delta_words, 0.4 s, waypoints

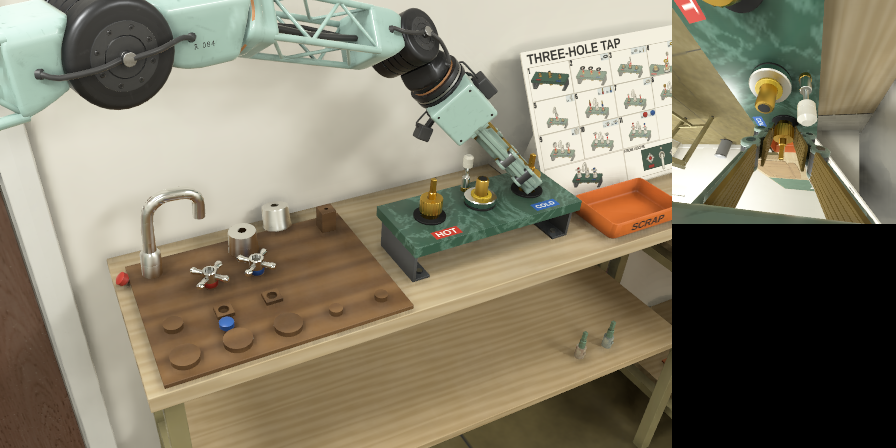R 333 609 1032, 68 73 10, -14 0 99, 38. Camera 720, 0 57 82, 100 -1 0

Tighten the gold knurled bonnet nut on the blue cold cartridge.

R right 1 away 1 tipleft 1 open 10
